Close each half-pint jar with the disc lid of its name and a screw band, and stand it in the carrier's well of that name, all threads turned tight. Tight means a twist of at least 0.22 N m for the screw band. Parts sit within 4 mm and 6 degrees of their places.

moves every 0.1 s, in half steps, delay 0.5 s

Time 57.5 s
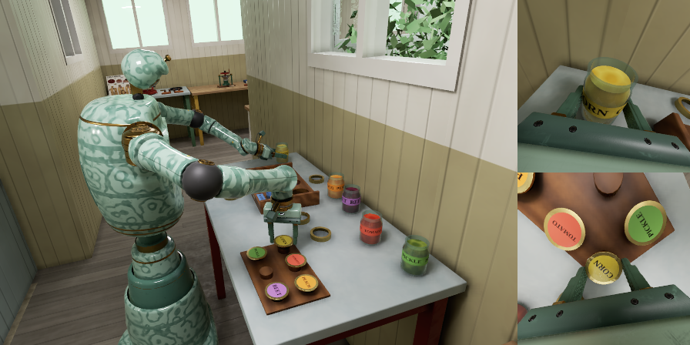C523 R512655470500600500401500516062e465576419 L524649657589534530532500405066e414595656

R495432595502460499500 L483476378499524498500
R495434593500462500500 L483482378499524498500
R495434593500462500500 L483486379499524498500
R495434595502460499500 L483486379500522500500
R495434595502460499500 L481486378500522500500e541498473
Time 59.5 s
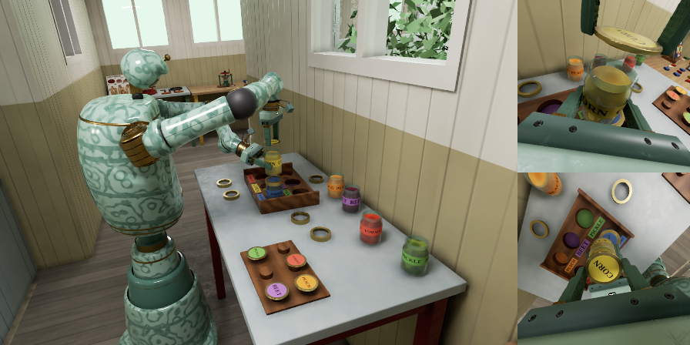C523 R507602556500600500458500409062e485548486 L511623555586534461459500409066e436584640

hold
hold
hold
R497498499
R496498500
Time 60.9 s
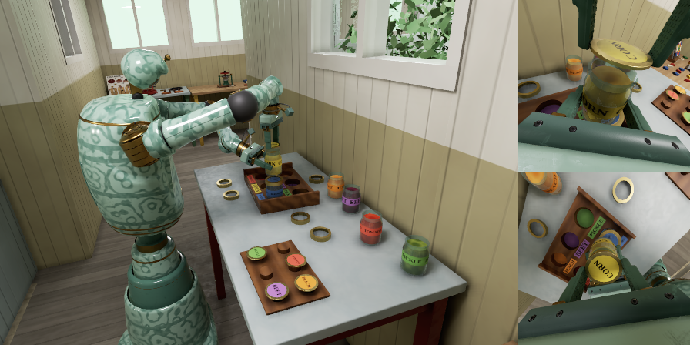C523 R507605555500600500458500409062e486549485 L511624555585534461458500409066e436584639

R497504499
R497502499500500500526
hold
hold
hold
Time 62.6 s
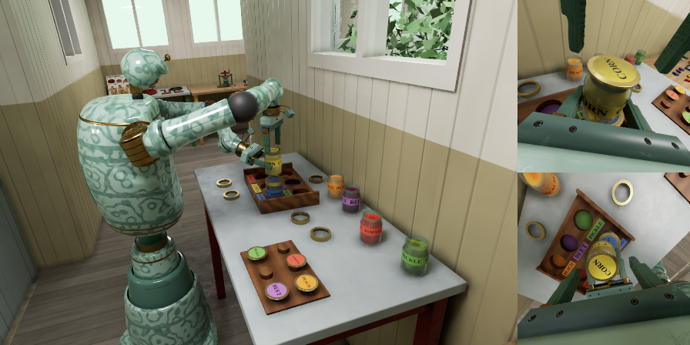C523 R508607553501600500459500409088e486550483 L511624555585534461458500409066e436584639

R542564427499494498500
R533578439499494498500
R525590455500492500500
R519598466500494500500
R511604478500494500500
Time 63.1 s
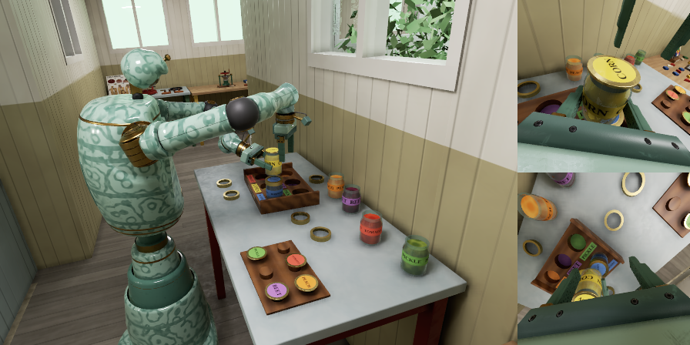C523 R521610533500600500463500407088e487552468 L511624555585534461458500409066e436584639

R504604490499494498500
R500594496
R499580498500496500500
R500554500
R498532501
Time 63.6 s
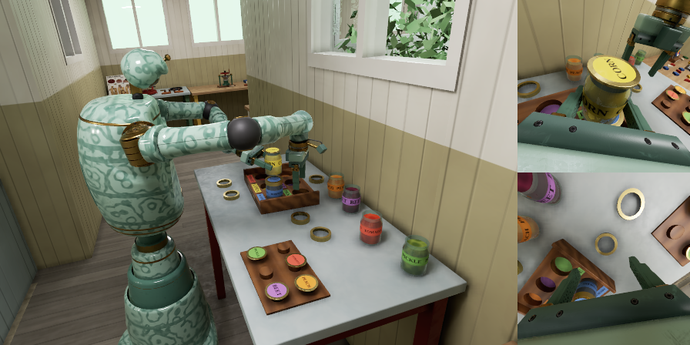C523 R530632518500600500469500405088e487563459 L511624555585534461458500409066e436584639

R498514501
hold
R498500501
hold
hold
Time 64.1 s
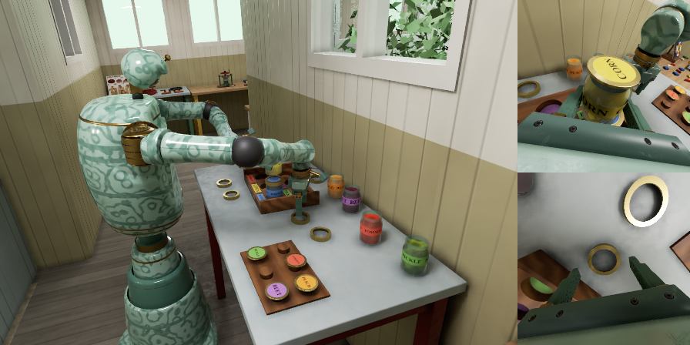C523 R531655517500600500473500404088e488576462 L511624555585534461458500409066e436584639

R497506499
R496516500
R494528500
R494534500499500498500
R496528500
R497518499
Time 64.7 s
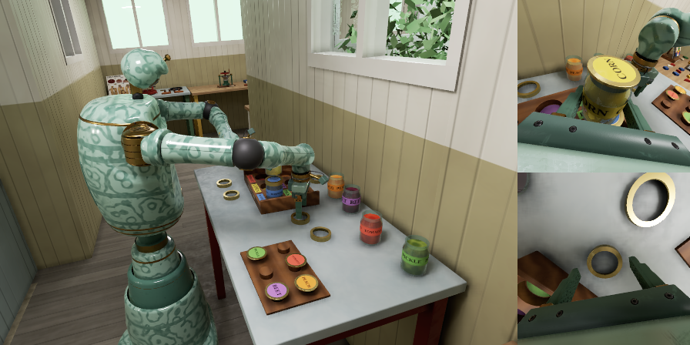C523 R530657517500600500473500404088e488577462 L511624555585534461458500409066e436584639

R500508500
hold
R498500501
R498500501500500500472
hold
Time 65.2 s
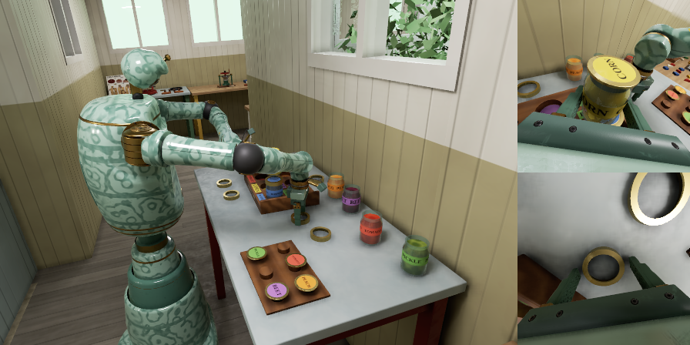C523 R529664517500600500473500404088e488581463 L511624555585534461458500409066e436584639

R497498499
hold
hold
hold
R500484500
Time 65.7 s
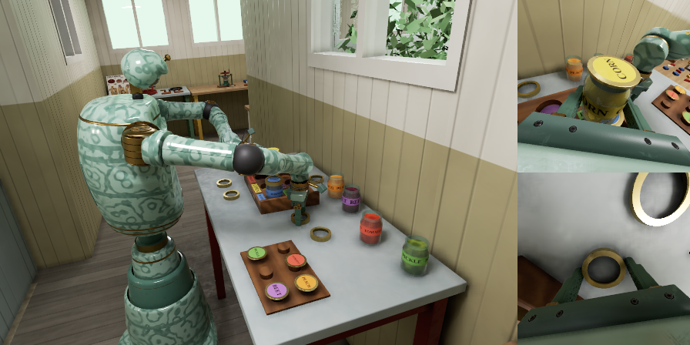C523 R530665517500600500473500404070e488582463 L511624555585534461458500409066e436584639

R498468501
R498442501500496500500
R499418503502492499500
R496402506504488498500
R492396512503486497500
R490394517501486497500
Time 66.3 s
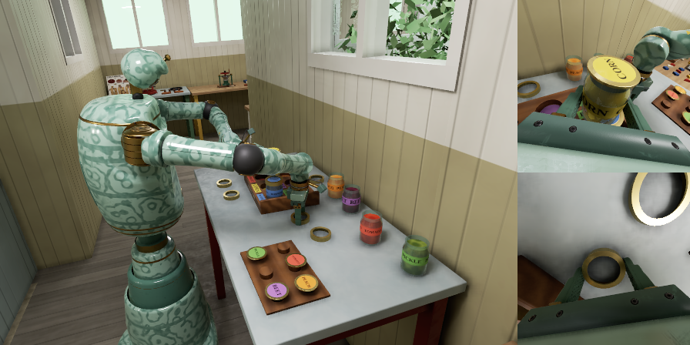C523 R529664517500600500473500404070e488581463 L511624555585534461458500409066e436584639

R486396523502486499500
R480398532502486499500
R476402538504486498500
R473408545504486498500
R468412554504486498500
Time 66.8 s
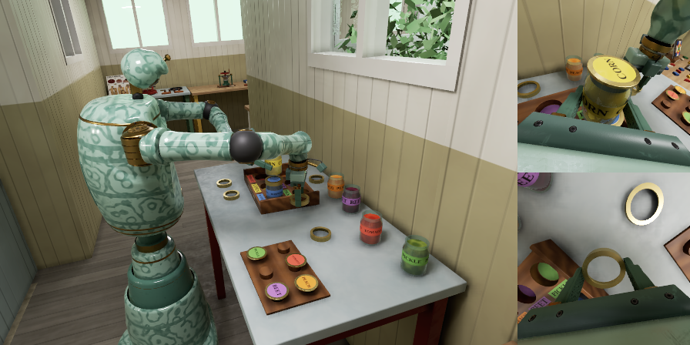C523 R529643518502600502481503402070e488569459 L511624555585534461458500409066e436584639

R463422563501486497500
R459428569503486497500
R455436575504486498500
R455442576504486498500
R457460574504484498500
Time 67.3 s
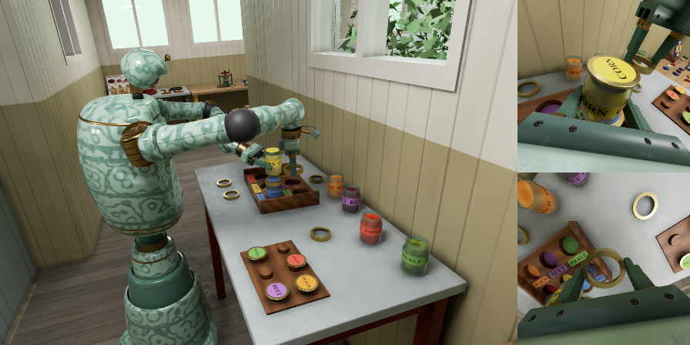C523 R524617527504600505494505400070e486555460 L511624555585534461458500409066e436584639

R462482565504484498500
R473514545504486498500
R485538526504488498500
R493540509
R498528501
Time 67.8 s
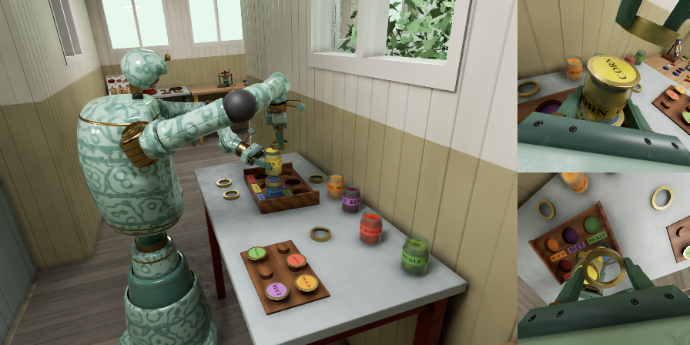C523 R513599545505600507507507400070e485545472 L511624555585534461458500409066e436584639

R499514498
R497506499
hold
hold
hold
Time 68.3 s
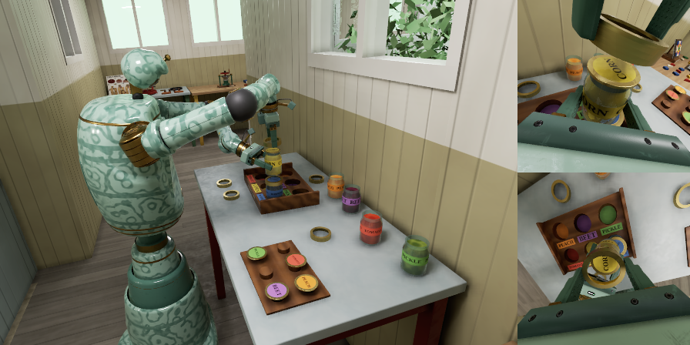C523 R507603556505599510518509402070e486548479 L511624555585534461458500409066e436584639

R497504497502500499500
R495510493
R496512495
R497510499
R499506503
R500502504
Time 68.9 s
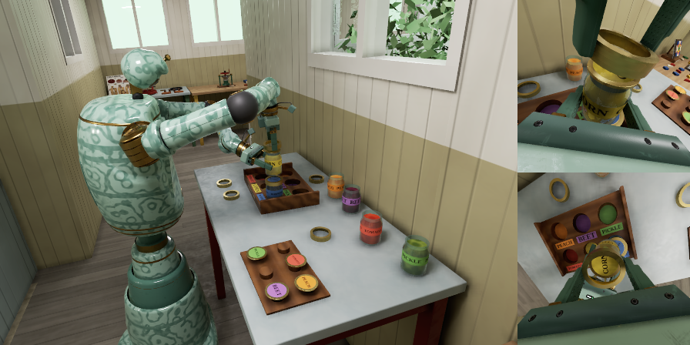C523 R507605556505599511518510402070e486549479 L511624555585534461458500409066e436584639

R502500506497500499500
R500502504494500502500
R499502503489500505500
R498504501485500506500
R497508499488500507500
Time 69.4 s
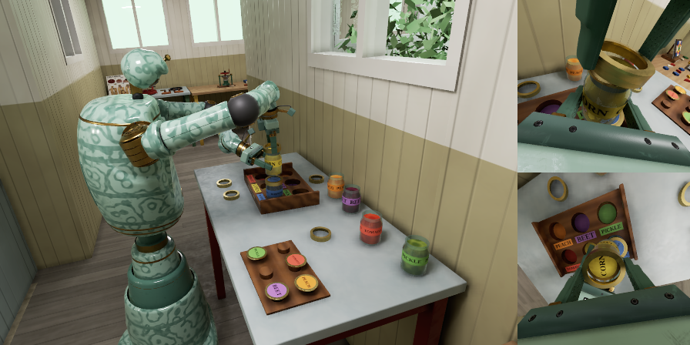C523 R507608555505599512518510402070e487550477 L511624555585534461458500409066e436584639

R497510497491502506500
R498506496497516503500
R499502498498534501500
R497500499500566500500
R497500499500594500500
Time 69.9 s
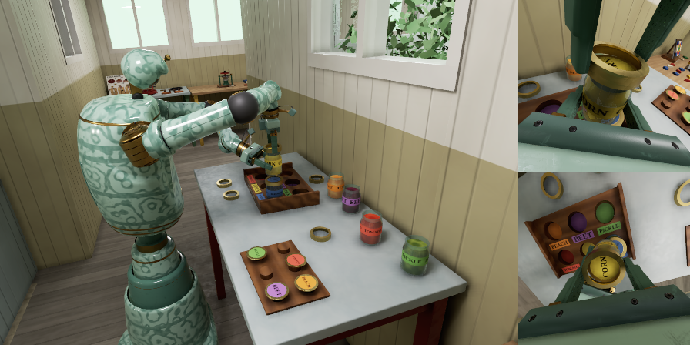C523 R507609556503600504518504402070e486549483 L511624555585534461458500409066e436584639

R497500499500608500500
R497500499498610501500
R497500499499610503500
R497500499501610502500e506518498 L498496501e500500500
R497500499500610500500
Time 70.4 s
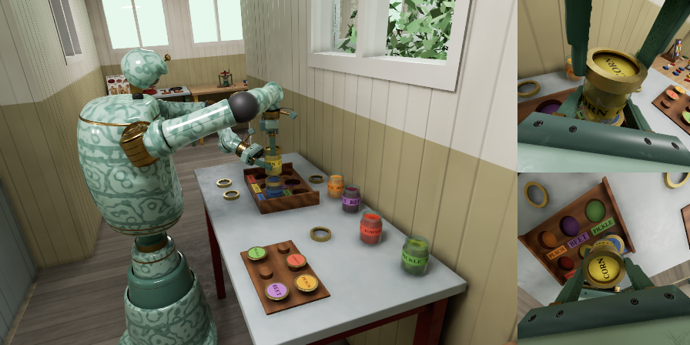C523 R507610556500600500492500400070e486550485 L511624555585535461458500409066e436584639

R497502497498610501500
R497500499499610503500
R497500499499612503500
R497502499498612501500
R497502499498612501500
